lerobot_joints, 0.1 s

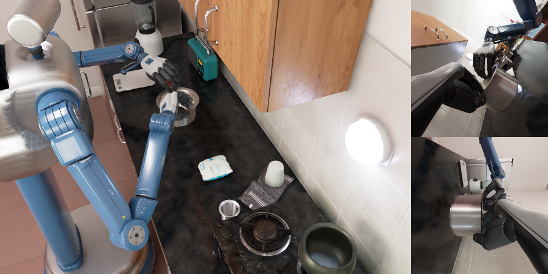R joints 12 32 -33 136 -139 50 124, 581 1 183, 77 26 -59, -14 96 24, 1, tips 22 58 176, 30 75 178, 5 85 177, -18 75 173, -39 78 155. L joints -4 51 -6 129 99 -41 -65, 561 174 191, 48 -49 -73, -9 80 -60, 5, tips 21 -58 176, 29 -83 178, 6 -85 177, -18 -80 173, -39 -83 155. Torso joints 444. Camera 183 -1382 1406, 24 68 -70, 93 -36 -3
{"right_j1.pos": 12.3, "right_j2.pos": 32.2, "right_j3.pos": -32.8, "right_j4.pos": 136.2, "right_j5.pos": -138.7, "right_j6.pos": 50.5, "right_j7.pos": 124.2, "right_grip.pos": 1, "right_thumb_x.pos": 22.0, "right_thumb_y.pos": 58.1, "right_thumb_z.pos": 175.6, "right_index_x.pos": 30.1, "right_index_y.pos": 75.4, "right_index_z.pos": 178.4, "right_middle_x.pos": 5.3, "right_middle_y.pos": 84.7, "right_middle_z.pos": 176.7, "right_ring_x.pos": -17.5, "right_ring_y.pos": 75.3, "right_ring_z.pos": 172.8, "right_little_x.pos": -39.5, "right_little_y.pos": 77.9, "right_little_z.pos": 155.4, "left_j1.pos": -3.6, "left_j2.pos": 50.9, "left_j3.pos": -6.2, "left_j4.pos": 129.3, "left_j5.pos": 98.8, "left_j6.pos": -41.1, "left_j7.pos": -65.4, "left_grip.pos": 4, "left_thumb_x.pos": 21.5, "left_thumb_y.pos": -57.9, "left_thumb_z.pos": 176.0, "left_index_x.pos": 29.4, "left_index_y.pos": -83.0, "left_index_z.pos": 178.0, "left_middle_x.pos": 6.0, "left_middle_y.pos": -85.3, "left_middle_z.pos": 177.4, "left_ring_x.pos": -17.6, "left_ring_y.pos": -80.2, "left_ring_z.pos": 172.8, "left_little_x.pos": -38.9, "left_little_y.pos": -82.9, "left_little_z.pos": 154.8, "t1.pos": 443.5}

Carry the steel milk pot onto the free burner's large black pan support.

{"right_j1.pos": 14.5, "right_j2.pos": 36.3, "right_j3.pos": -29.3, "right_j4.pos": 136.1, "right_j5.pos": -133.4, "right_j6.pos": 50.1, "right_j7.pos": 124.4, "right_grip.pos": 0, "right_thumb_x.pos": 22.3, "right_thumb_y.pos": 79.9, "right_thumb_z.pos": 167.4, "right_index_x.pos": 28.4, "right_index_y.pos": 58.2, "right_index_z.pos": 171.3, "right_middle_x.pos": 5.7, "right_middle_y.pos": 79.0, "right_middle_z.pos": 174.2, "right_ring_x.pos": -17.5, "right_ring_y.pos": 75.3, "right_ring_z.pos": 172.8, "right_little_x.pos": -39.4, "right_little_y.pos": 78.0, "right_little_z.pos": 155.4, "left_j1.pos": 4.7, "left_j2.pos": 49.5, "left_j3.pos": -12.7, "left_j4.pos": 129.9, "left_j5.pos": 91.4, "left_j6.pos": -40.5, "left_j7.pos": -56.8, "left_grip.pos": 0, "left_thumb_x.pos": 22.8, "left_thumb_y.pos": -80.8, "left_thumb_z.pos": 167.4, "left_index_x.pos": 28.6, "left_index_y.pos": -68.5, "left_index_z.pos": 172.9, "left_middle_x.pos": 5.7, "left_middle_y.pos": -78.8, "left_middle_z.pos": 174.7, "left_ring_x.pos": -17.6, "left_ring_y.pos": -79.7, "left_ring_z.pos": 172.8, "left_little_x.pos": -38.9, "left_little_y.pos": -83.0, "left_little_z.pos": 154.7, "t1.pos": 443.7}
